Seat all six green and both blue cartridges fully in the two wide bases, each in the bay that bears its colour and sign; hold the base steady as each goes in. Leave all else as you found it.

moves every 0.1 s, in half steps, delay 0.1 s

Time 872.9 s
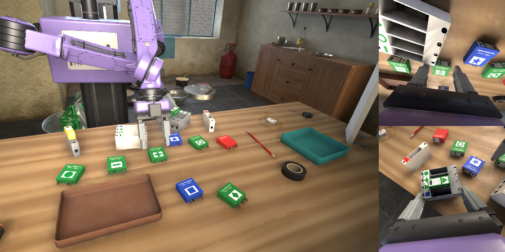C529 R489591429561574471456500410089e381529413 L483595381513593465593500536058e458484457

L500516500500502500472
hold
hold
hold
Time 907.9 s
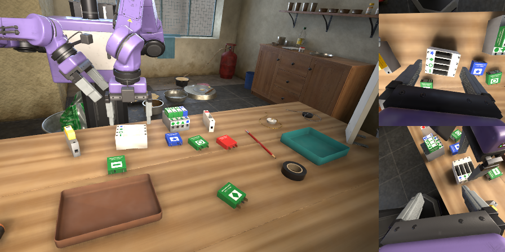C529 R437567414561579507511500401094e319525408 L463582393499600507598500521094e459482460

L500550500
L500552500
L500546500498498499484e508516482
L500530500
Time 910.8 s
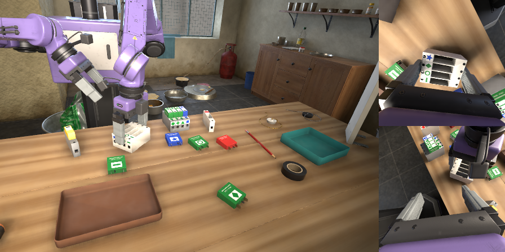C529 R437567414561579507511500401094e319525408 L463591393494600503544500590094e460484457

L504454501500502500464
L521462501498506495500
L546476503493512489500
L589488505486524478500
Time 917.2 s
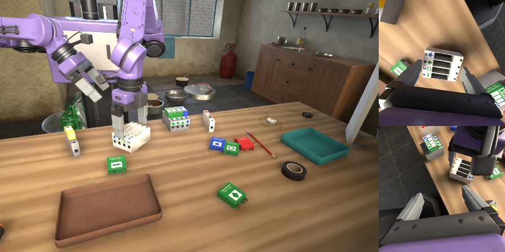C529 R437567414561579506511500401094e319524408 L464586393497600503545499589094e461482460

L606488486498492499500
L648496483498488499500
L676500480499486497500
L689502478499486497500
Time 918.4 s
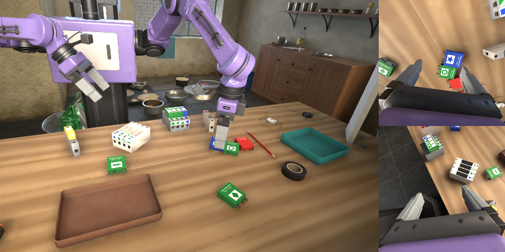C529 R437567414561579506511500401094e319524408 L535586386499600500527500596094e496500452

hold
hold
hold
hold
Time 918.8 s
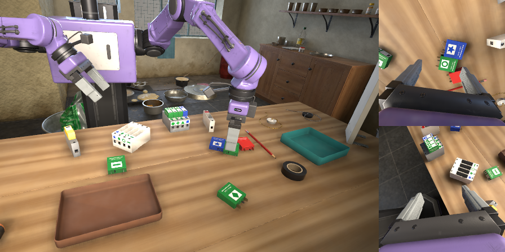C529 R437567414561579506511500401094e319524408 L539587385500600500527500596094e497501452

L501512498
L501524498500498500500
L500542500
L500552500
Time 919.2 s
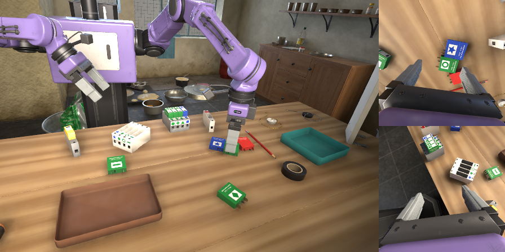C529 R437567414561579506511500401094e319524408 L539590385500600500526500597094e497503451

L500552500
L500546500
L500530500
hold
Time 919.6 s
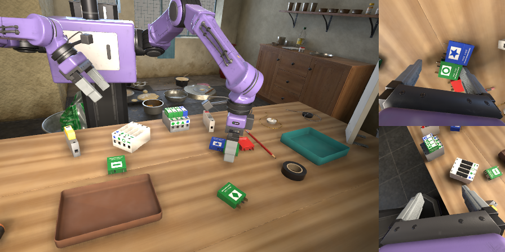C529 R437567414561579506511500401094e319524408 L539597385500600500526500597094e498506449

L499504497498500499500
L499498491496498501500
L498492480489492502500
L498490470482484504500
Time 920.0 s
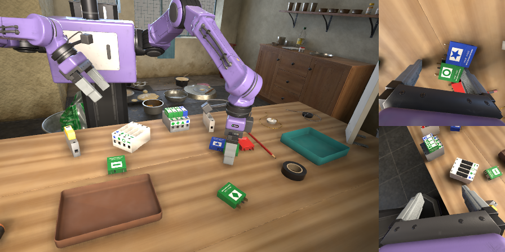C529 R437567414561579506511500401094e319524408 L539598384500600498525502597094e498507449

L503486461475472504500
L508486458473462504500
L513486456472454503500
L517486457472452501500
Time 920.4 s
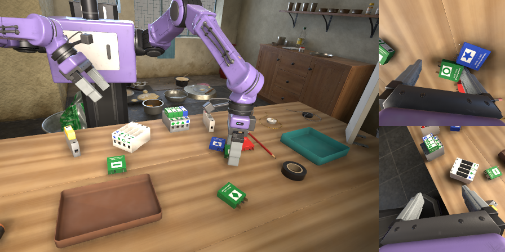C529 R437567414561579506511500401094e319524408 L540596378499599484507516598094e499505450

L521486458471452498500
L522484461469452498500
L525486464470452496500
L524486468472456495500
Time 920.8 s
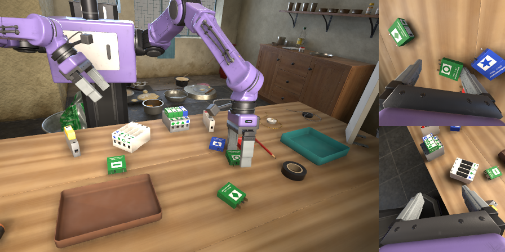C529 R437567414561579506511500401094e319524408 L543593371506595469482531593094e498504451

L521490476480466495500
L514492484487476495500
hold
hold
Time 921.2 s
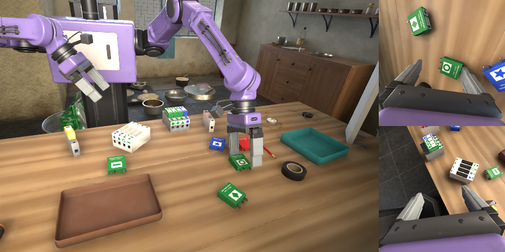C529 R437567414561579506511500401094e319524408 L546592368514592462468540586094e495503450

L499500504
L497500509
L497500509
hold
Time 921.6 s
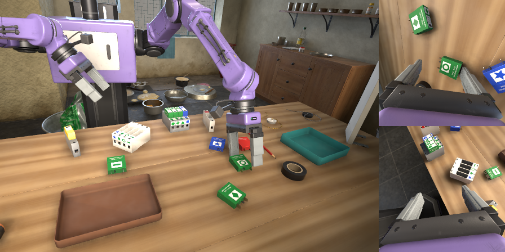C529 R437567414561579507511500401094e319524408 L546592369515591462467541585094e495502450

hold
hold
hold
R534502501507514504500 L499486502
R566510497510530508500 L499472502
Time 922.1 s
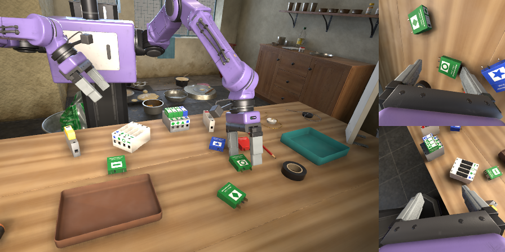C529 R437568414561579506510500400094e320524408 L545592369515591462467541585094e495501451

R599534471511558510500 L499456502503508497500
R606558439506578513500 L501452504508518494500
R587568405497584508500 L497462509518546485500
R558562393490574503500 L493476514526572473500
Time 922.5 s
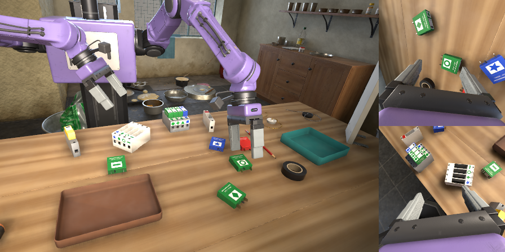C529 R453575407555583490475505403094e340520405 L545585370514592464476538589094e494498452

R529540415488550498500 L491490520529598459500
R511520449491528497500 L490496522526612450464
R503506480494512498500 L490502524518618443500
L489504526510622440500
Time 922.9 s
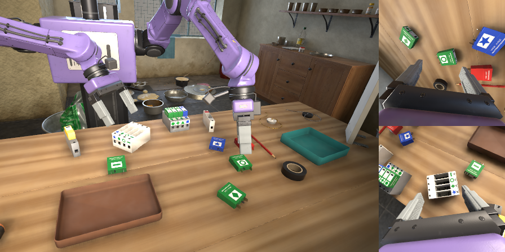C529 R457580396551582475455501411094e346519405 L544584373518593469536523590061e494496455

L489506526499622441500
L490508522492616444500
L490508516487592458500
L492506510488562473500
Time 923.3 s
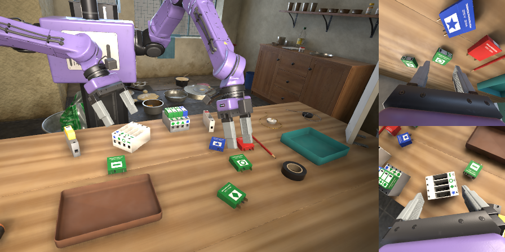C529 R457580396551582474454500411094e346519405 L543585377522586454587504550058e500490464

L494502504493534485500
hold
hold
hold
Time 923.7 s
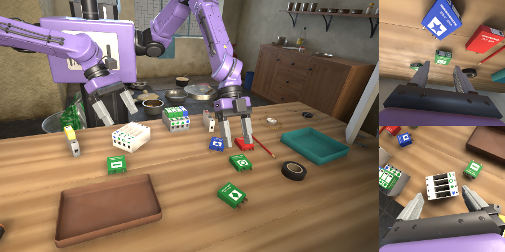C529 R457580396551582474454500411094e346519405 L542585377521583448593500536058e503490468

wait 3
R499512502 L501512503
R499526502 L501524503499500502500
R499542502 L501542503
R500552500 L502552501
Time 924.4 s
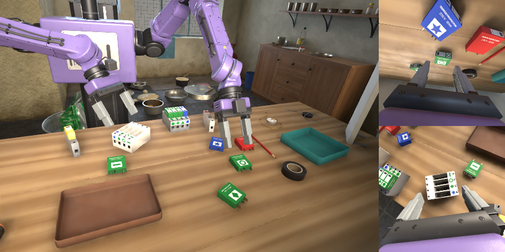C529 R457582396551582474454500411094e347521405 L542587378520583448593500536058e504491467

R500552500 L502554501
R500548500 L502546501
R499530502 L499530502
R499516502500500500484 L499514502500500500472
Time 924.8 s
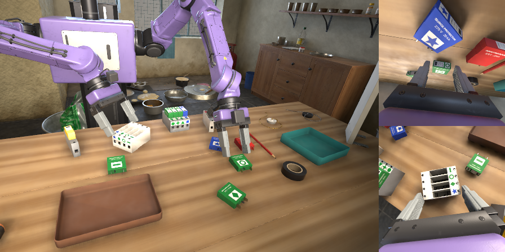C529 R457590396551582474454500411094e348524404 L542595378520583448593500536058e506495464

hold
hold
hold
hold
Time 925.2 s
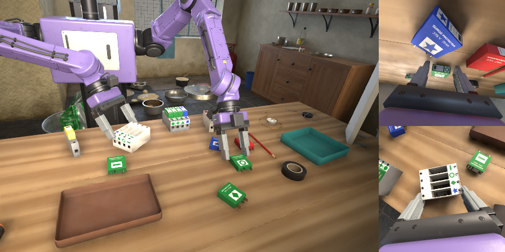C529 R457591397551582474454500411089e348525404 L542597378520583448593500536058e506495464

hold
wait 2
L500498500
L500484500
L498466499
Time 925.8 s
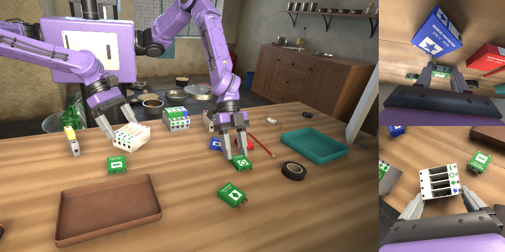C529 R457591397551582474454500411089e348525404 L542596378520583448593500536044e506495464

L494434498501498503500
L482406498505494510500
L452384498514484528500
L413378500524472548500e471456528
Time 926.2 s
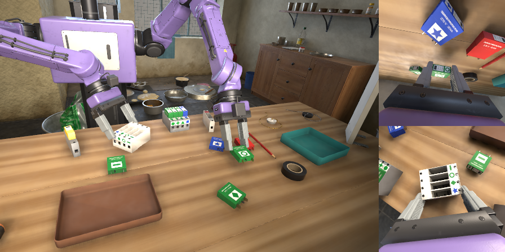C529 R457591397551582474454500411089e348525404 L540584378517585450592504539044e503490469

L363390504537460570500e469470510
L323412509549454585500
L297444517562452591500
L286472526570456592500
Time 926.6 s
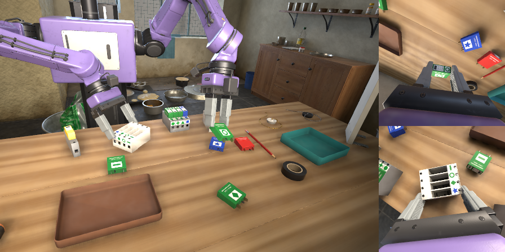C529 R457591397551582474454500411089e348525404 L516569378490595471573527562044e498486469

L289494535578462588500
L299504543580470580500
L320510550583480573500
L340512553581490566500
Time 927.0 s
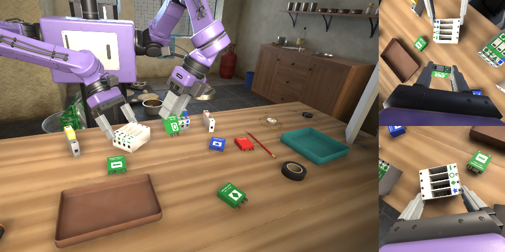C529 R457591397551582474454500411089e348524404 L484568384450587504547523585044e496492459

L374514552574500555500
L406514546564506543500
L442512533545508528500
L467510522528506518500
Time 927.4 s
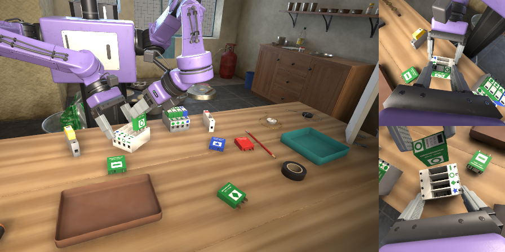C529 R457591397551582474454500411089e348524404 L467571391430564532544503590044e497503451

hold
hold
hold
hold
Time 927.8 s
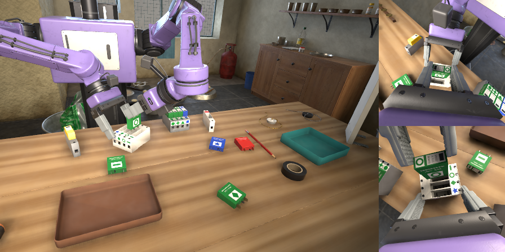C529 R457591397551582474454500411089e348524404 L465571393428559536545500589044e498506450

L496506499502500501500
L494514498502502501500
L494522498
L498528499
L500530500
